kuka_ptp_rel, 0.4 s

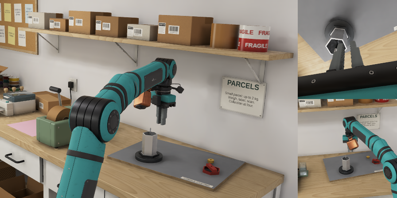R joints -17 19 66 0 94 -154, 813 232 1043, 0 0 -100, -15 -99 0, 14. Camera -398 -683 1471, 76 62 -22, 64 -77 5

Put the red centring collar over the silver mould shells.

PTP_REL {A1 6.11, A2 -0.29, A3 3.54, A4 -0.17, A5 -3.29, A6 2.67}
GRIP(86.5)
